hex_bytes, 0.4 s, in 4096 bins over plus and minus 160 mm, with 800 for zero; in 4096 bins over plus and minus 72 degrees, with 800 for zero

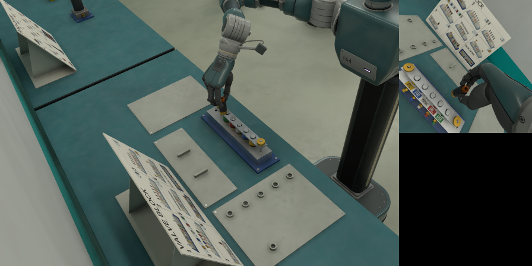R -8 757 882, -1 100 0, -64 -1 -77, 17, tips 15 31 124, 24 64 125, 6 62 125, -10 43 56, -22 42 51. Base. Camera 1733, -8 71 70, 99 11 0

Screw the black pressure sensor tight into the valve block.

48055B87E8017FD77EFAF800800800800800800800800800800800800800800800800800800
